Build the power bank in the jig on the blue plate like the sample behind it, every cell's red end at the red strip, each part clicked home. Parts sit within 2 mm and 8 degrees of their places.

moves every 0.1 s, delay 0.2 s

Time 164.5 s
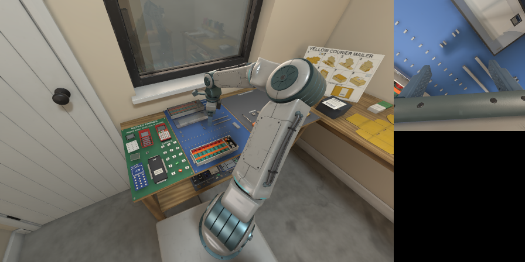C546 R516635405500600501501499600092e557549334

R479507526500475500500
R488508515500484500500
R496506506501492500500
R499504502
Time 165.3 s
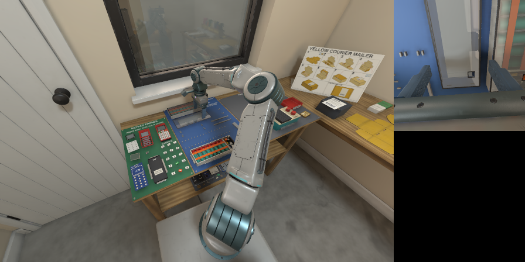C546 R504639419500600501455500589092e552560347

R501514499
R501516500e505508504
R500512500
R501509500
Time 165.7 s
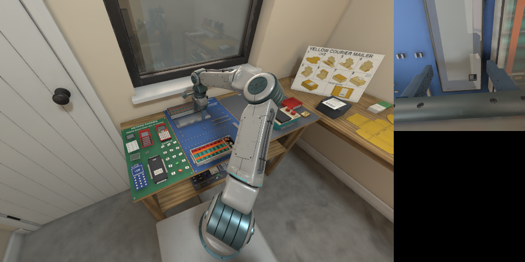C546 R505643419500600500455500589086e553562348

R500506500
R500503500
hold
R500500499500500500484
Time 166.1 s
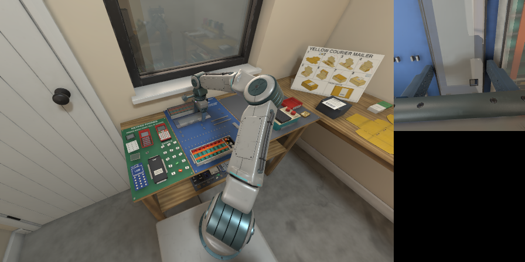C546 R505646419500600500455500589086e553563349

hold
R500500500
hold
hold
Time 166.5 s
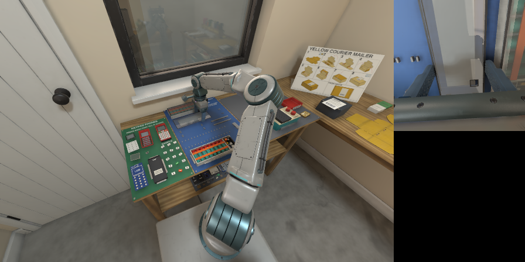C546 R505646419500600500455500589081e553563349

R500496500
R501491499
R503483493
R507478486
R513477474500501500500
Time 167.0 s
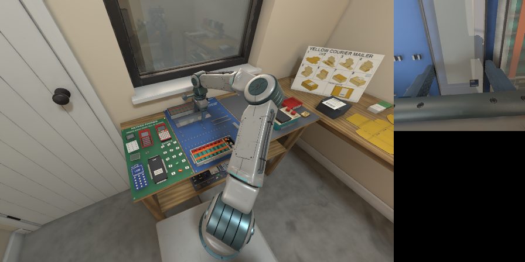C546 R505643418500600500455500589081e553561347

R518481463
R521486457e521474462
R522491455
R522495455
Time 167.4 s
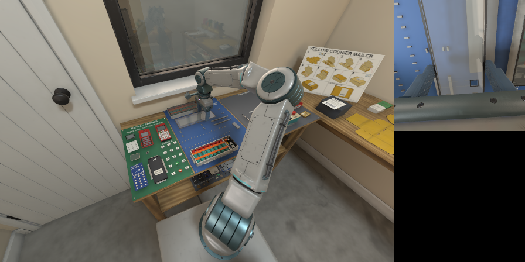C546 R513634402500600501456499590081e560550334

R522497454
R522499455499501500500
R522501455e510484458
R521504457
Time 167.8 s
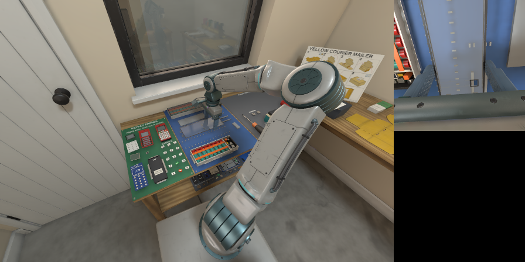C546 R521633386500600501456499590081e565541316

R519506461
R513507474
R507508486
R502507495
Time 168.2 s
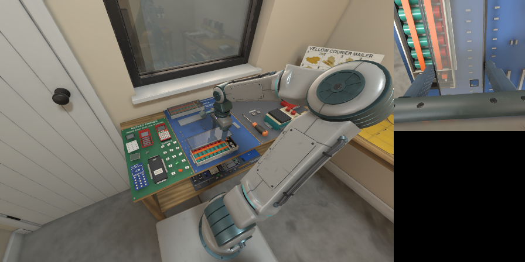C546 R528635370500600501457499590081e567536302

R501505498500501500500
hold
hold
hold
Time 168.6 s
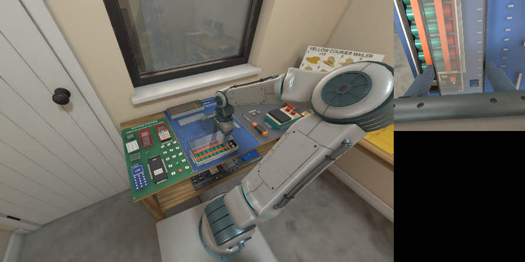C546 R529637369500600501457499590081e567536301

R503500492
R507502483
R509502478
R509503481
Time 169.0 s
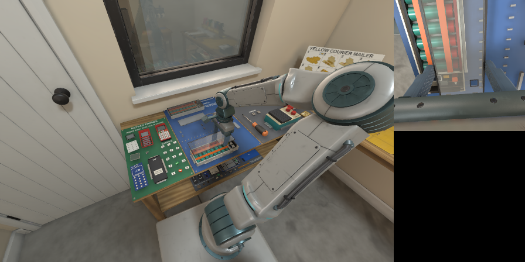C546 R530638366500600501457499590081e567535298

R506504488
R502505495
R500505500
R500504500500499500510
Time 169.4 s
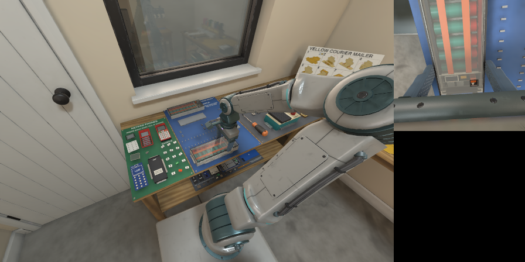C546 R533639360500600501457499590081e567534294

R500502500500500500507
hold
R500500500500500500500
R499499499
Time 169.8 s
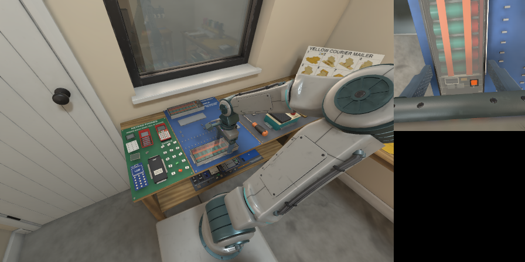C546 R533640360500600501457499590088e567534294

R493497497
R487495495
R490496495
hold
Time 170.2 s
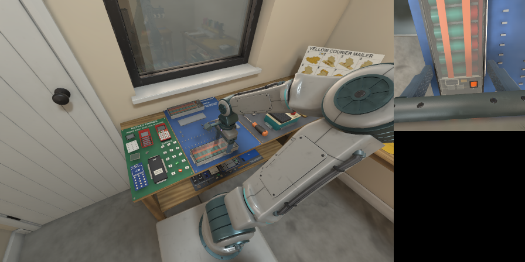C546 R530639359500600501457499590088e566533294

hold
R500500500499500501462
hold
R500500500500500500500
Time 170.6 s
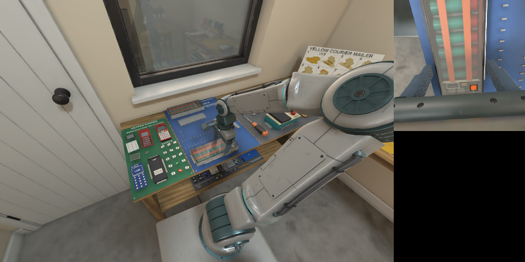C546 R529639358500600500457499590080e566533293

hold
R498500500
R491501496
R484501492
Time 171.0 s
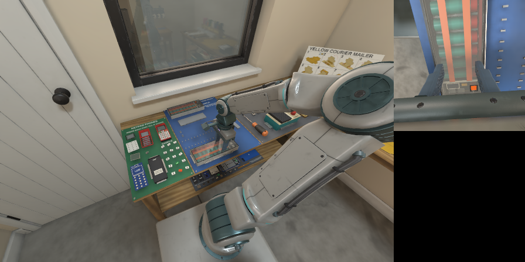C546 R529639358500600500457499590050e565533294

R486502493
R494503497
R499505500
R500507500
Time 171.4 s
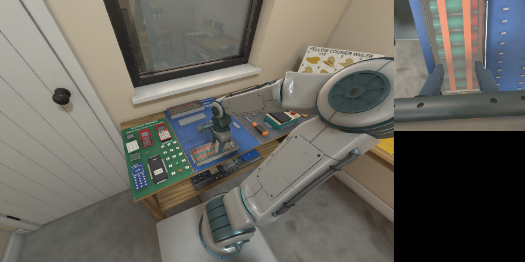C546 R524640356500600500457500590050e563531294

R500509500
R500511500
hold
R501511500
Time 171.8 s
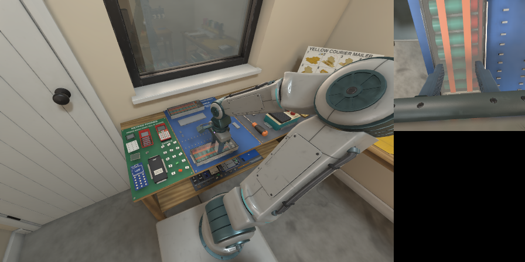C546 R524640357500600501457499590050e563532295

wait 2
R501503500
R501493500
R501479500
R500466500500500500540
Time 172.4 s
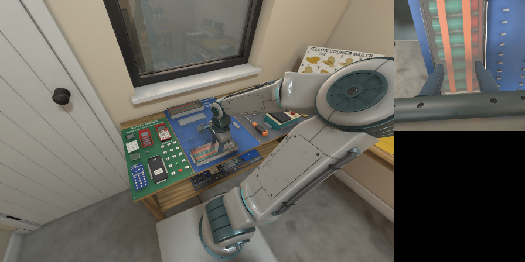C546 R524639356499600500457500590050e563531293

R501455501500500500540
R503448502500500500540
R506444503500500500522
R509446504
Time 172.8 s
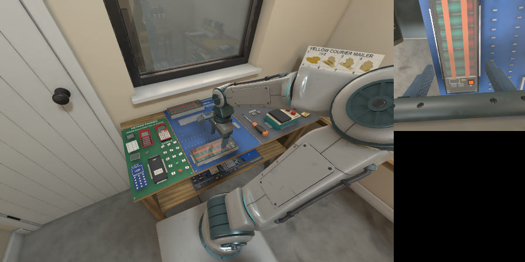C546 R525622357500600501457499590092e564531285

R517457508
R523470511
R520490509
R511505505
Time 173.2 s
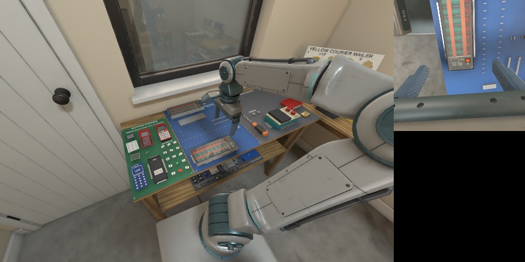C546 R531604360499600501457499590105e569533280

R504509502
R501506501
hold
R500501500
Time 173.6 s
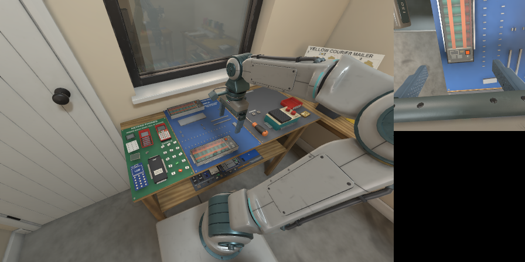C546 R534606361499600500457499590105e570533281

hold
hold
hold
hold
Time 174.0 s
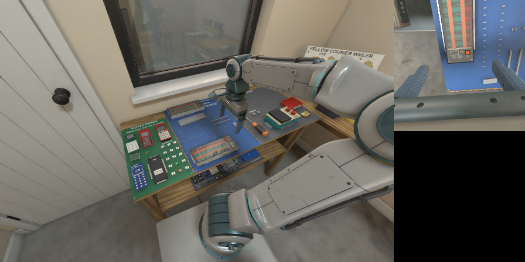C546 R534606361500600501457499590105e570533281

hold
hold
hold
hold
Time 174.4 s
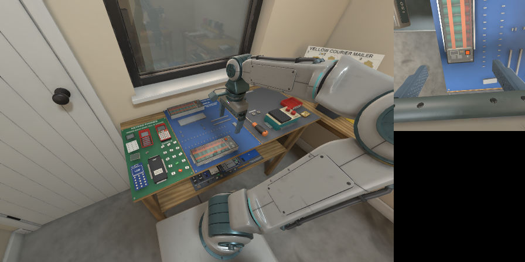C546 R534606361499600501457499590105e570533281

done
